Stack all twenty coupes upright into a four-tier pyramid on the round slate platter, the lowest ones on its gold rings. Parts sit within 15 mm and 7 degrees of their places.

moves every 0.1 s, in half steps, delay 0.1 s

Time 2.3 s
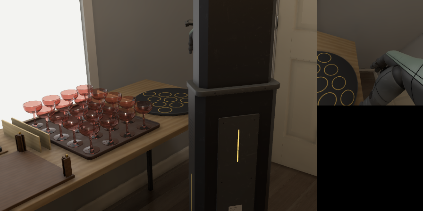C521 R546625749500600500479500598115t519487648i527625649m505626650r484626645e551608645

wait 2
Ri501500500m501500500r500488501
Ri502500500m502500500r500451492
Ri503500500m502500500r502429465
Rm502500500r503438437
Rr503470443
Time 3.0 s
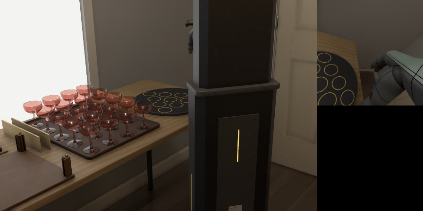C521 R546625749500600500479500598115t519487648i530625649m507626650r484565626e551608645

hold
Rr500500491
Ri500499500r500500498
R493500497500498500500t500504501i500494501m500496500
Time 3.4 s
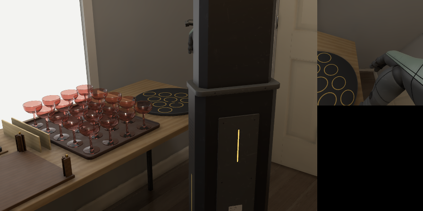C521 R546625749500600500479500598115t519487647i530625649m508626650r486549581e551608645

R481500489500496500500t500507501i500493501m500493500
R460500477500490500500t500510501i500494500m500490500
R437502466500484500500t500506500i500495500m500495500
R418502457500480500500t500505500i501496500m500495500
